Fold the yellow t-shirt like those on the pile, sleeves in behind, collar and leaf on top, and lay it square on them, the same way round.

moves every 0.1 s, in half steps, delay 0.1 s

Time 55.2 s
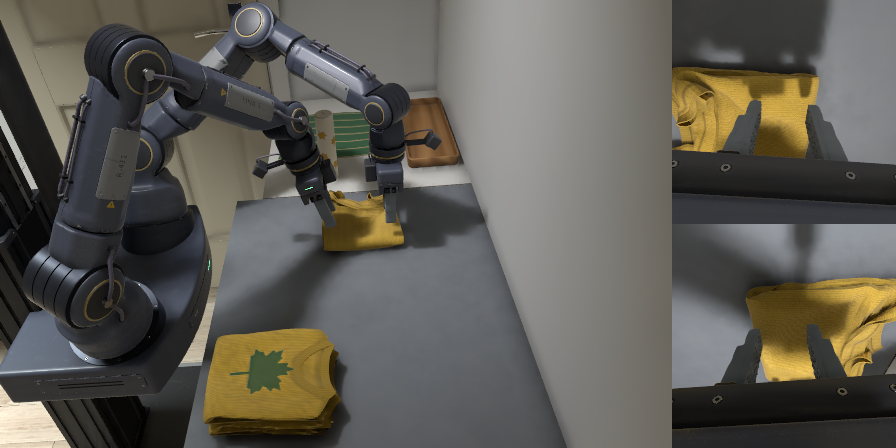C538 R484675480528596500496501600042e423571437 L514676481500600496501496400041e455595531

R502518475501502504500 L498518474506500500500
R501522484501502503500 L501522479
R501522485 L499520483
R499518489499502502500 L497516489
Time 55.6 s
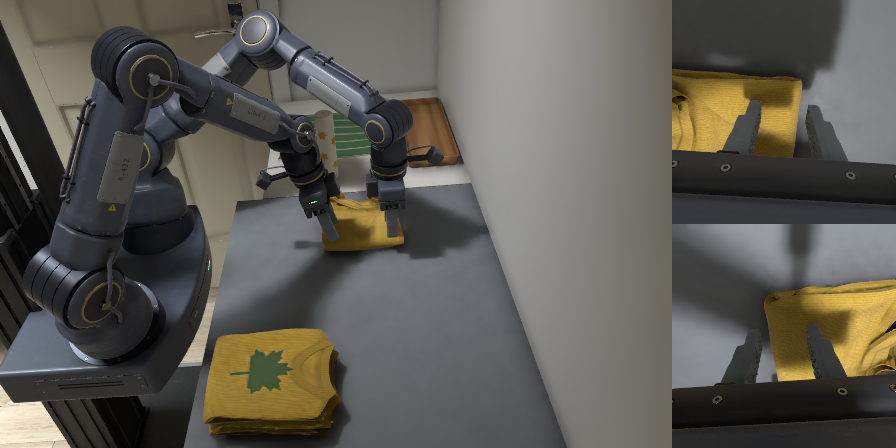C538 R485680475525597501498500600042e426571435 L514681475500600500502500400041e458597525

R500512494 L497510491
hold
hold
hold
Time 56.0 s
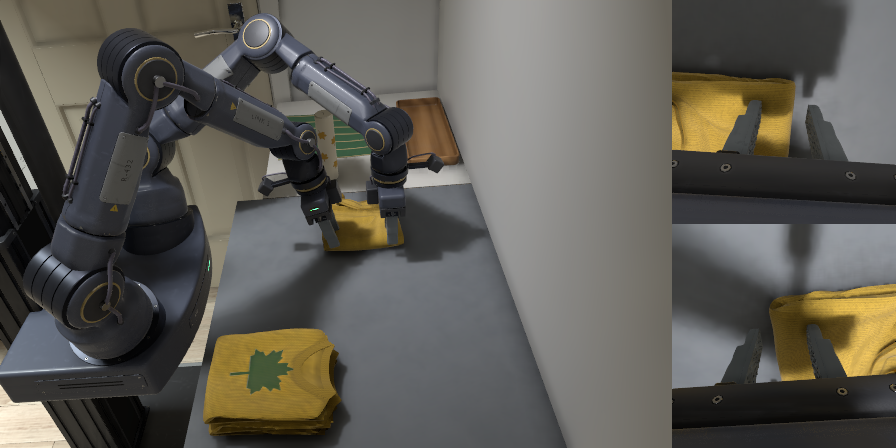C538 R485682474524597500499500600042e428573435 L514683474500600500502500400041e459599523

hold
R498500499 L498500499
R496508499 L499508502
R494516498 L499516504
R496518499 L499518504
R501516498 L497518501
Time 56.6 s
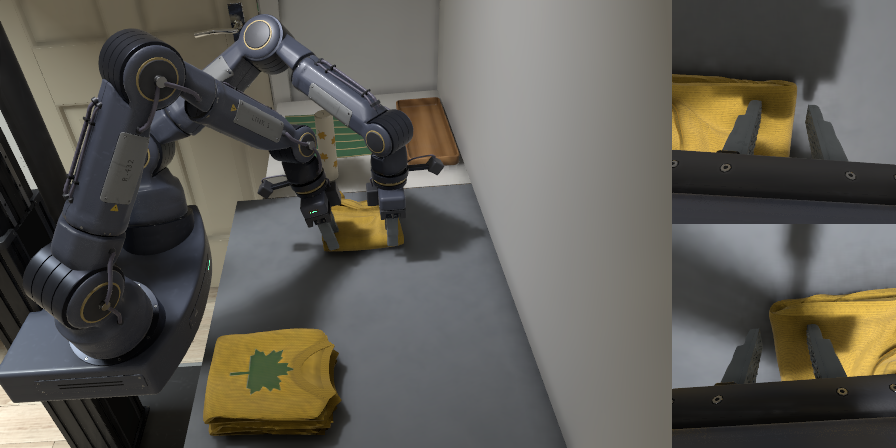C538 R485684474524597500499500600042e428573436 L514685474500600500502500400041e459599524

R503514499 L498516499
R503514499 L498514499
R503512499 L498508499
L498504499
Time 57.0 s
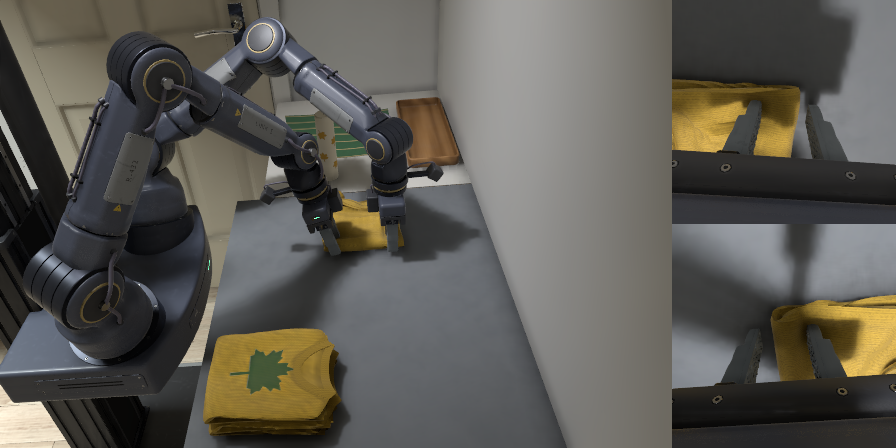C538 R486688474524597500499500600042e430575438 L514688475500600500502500400041e460601524

R498502499
L498504499
R498504499
hold
R499502497 L498502499
L498502499500500500500
hold
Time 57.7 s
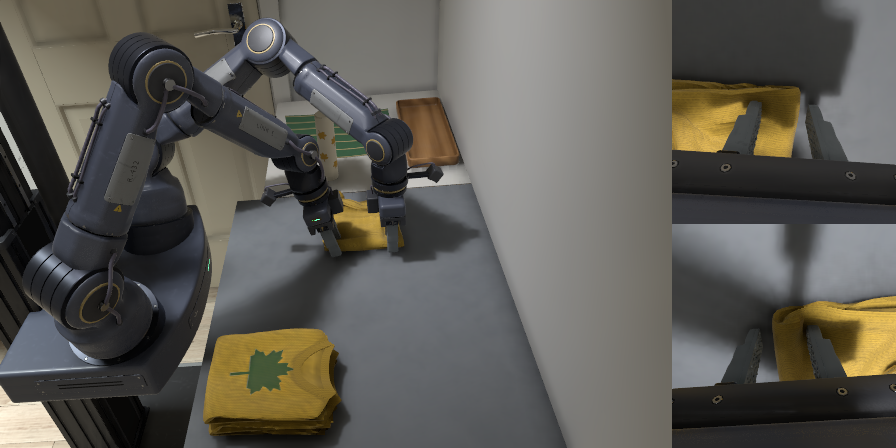C538 R486688474524597501499500600042e430575438 L514689475500600500502500400041e460601523

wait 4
R498502499 L497502501
R497502501
R499502504500500500496 L499502504500500500496
R499502504 L498502506
R499502504500500500492 L498502506500500500492
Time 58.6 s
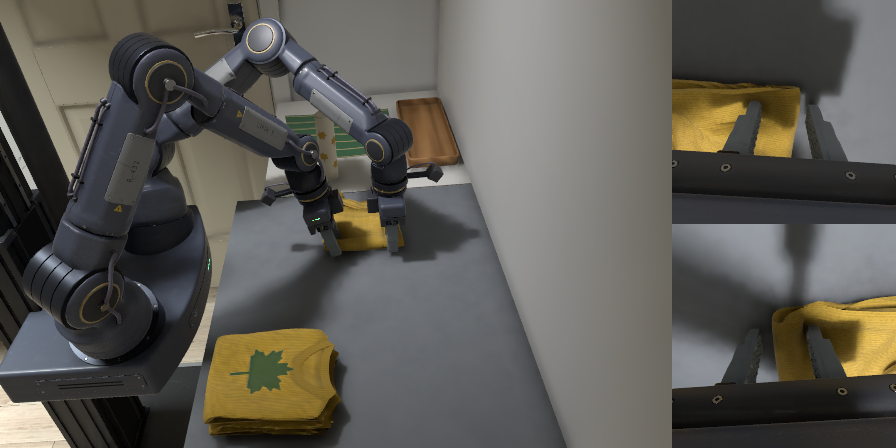C538 R486688474524597501499499600042e430575438 L514689475500600501502501400041e460601524

R496502505 L498502506
R497502503498500499495 L498502506500502500492
R499502504 L497502503
R499502504500500500494 L497502503500500500494
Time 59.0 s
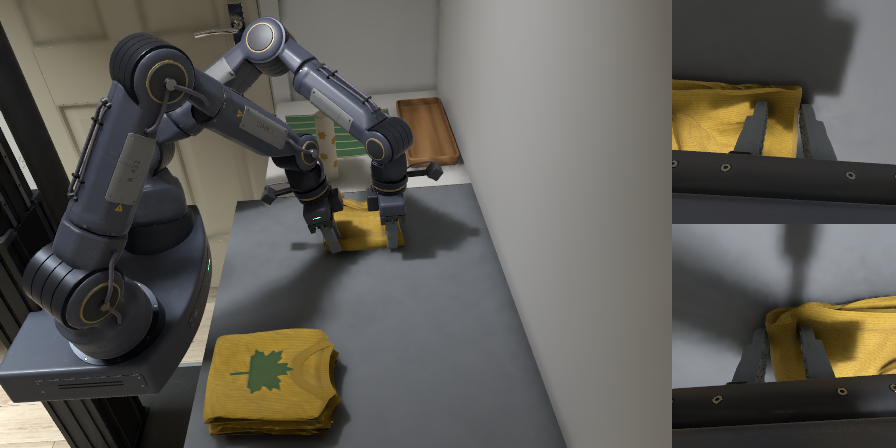C538 R486688475525597501499499600029e430575439 L514689476500600501501501400029e460601524

R497502503
R497502501499500502496 L497502503498500499496
R497502503 L497502503
R497502503498500499495 L497502503500500500494
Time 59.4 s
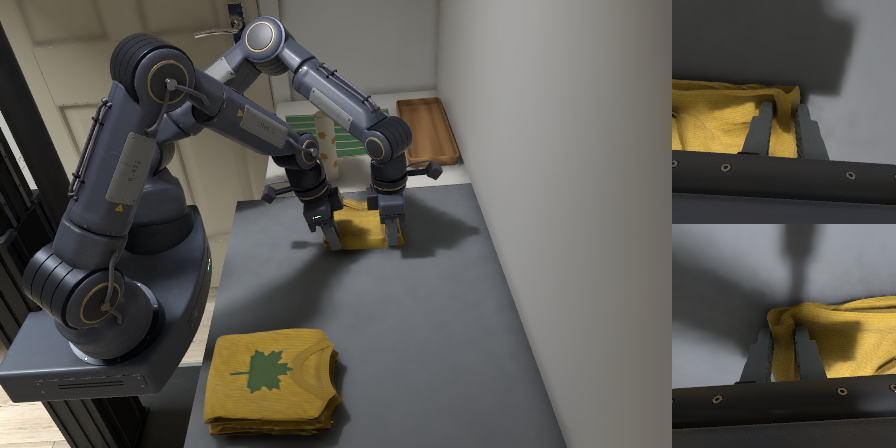C538 R486688476524597501499499600020e430576439 L514689477501600501501501400020e459600525

R496502505 L499502504
R498504506500500500494 L498502506499500502495
R499502504 L498502506
R497502503500500500496 L499502504500500500495
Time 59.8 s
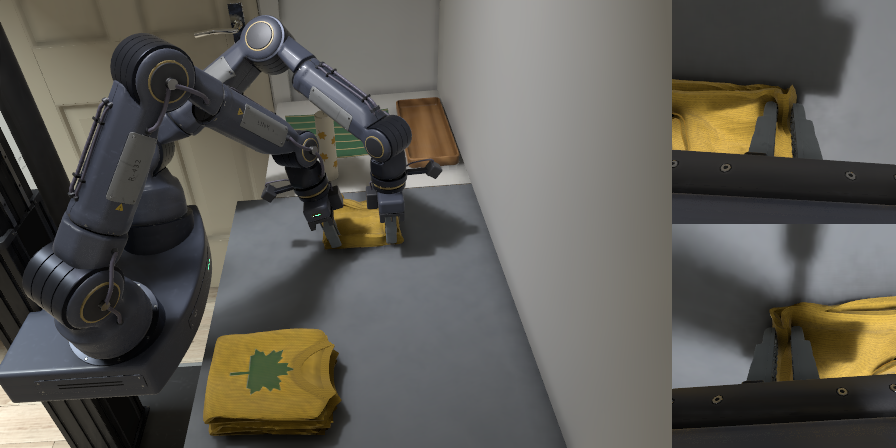C538 R486688477525597501499500600012e430576440 L514688478500600500501500400012e459600526

hold
hold
hold
R498502499499500502496 L497502501500500500497
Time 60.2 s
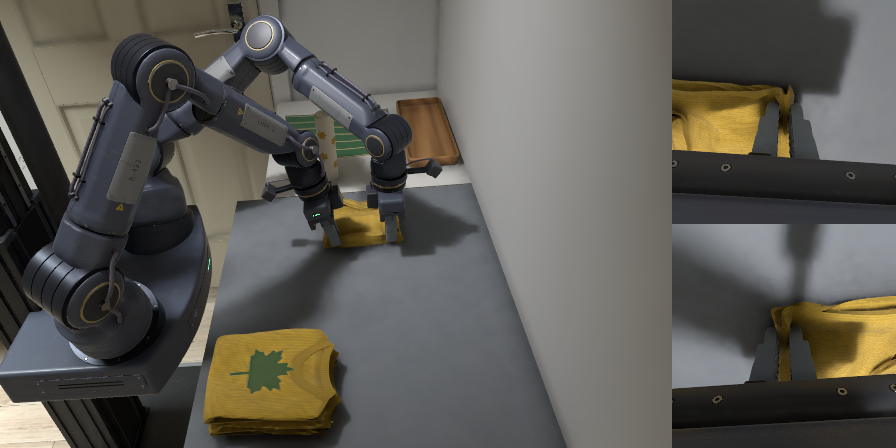C538 R486688478525597500499500600009e430576440 L514688478500600500501500400009e459600526

hold
L498504499500500500497
L498502499
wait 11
R497498503 L497498501
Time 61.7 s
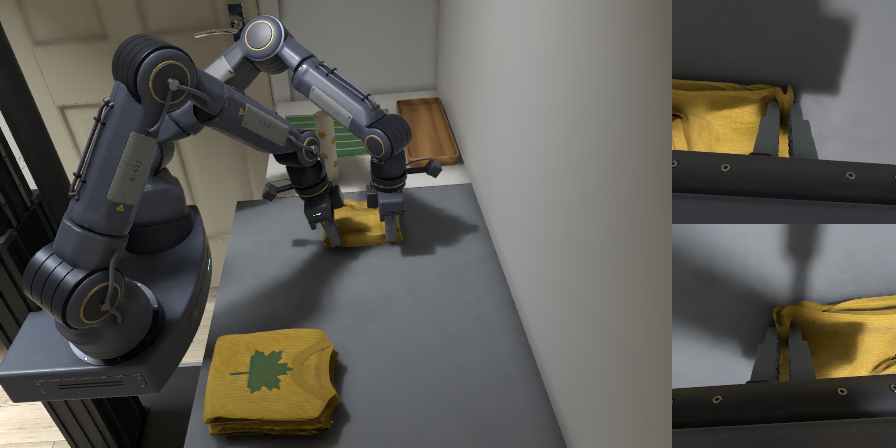C538 R486688478524597500499500600008e430576440 L514688478500600500501500400007e459600526

R496492505 L499492504
R496484505 L498484506
R498478506 L497478508
R497474508 L497472508
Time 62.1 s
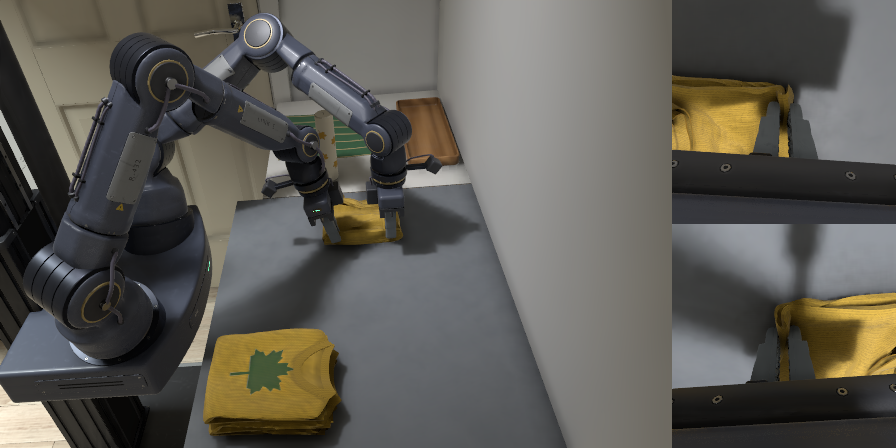C538 R486686479524597500499500600008e429576440 L514686480500600500501500400007e458599527

R497470508 L499468508
R499462510 L499464508
R499458510 L497460508
R498456506 L498454506
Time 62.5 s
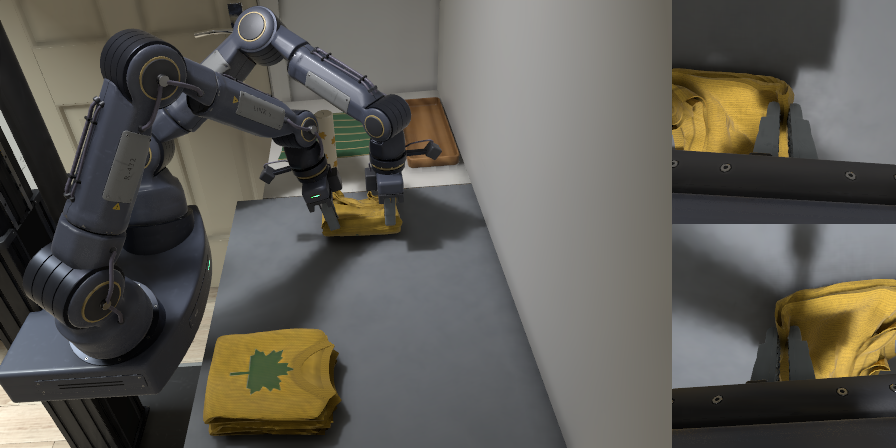C538 R486679481524597500499500600008e427574438 L514679482500600500501500400007e456596528

R498450506 L498450506
R499446504 L499446504
R498446499 L498446499
R497446495 L499446497499498502500
